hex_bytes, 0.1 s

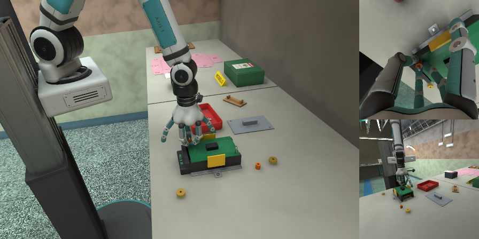R -7 487 645, 0 100 0, 13 0 -99, 13, tips 0 -15 146, 92 -30 144, 8 12 146, -9 12 147, -89 -29 145. Base. Camera 555, -5 52 85, 100 9 0

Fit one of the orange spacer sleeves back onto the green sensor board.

800800800800800800E7D80080080080080080081580C7F7800800800800800800800800800
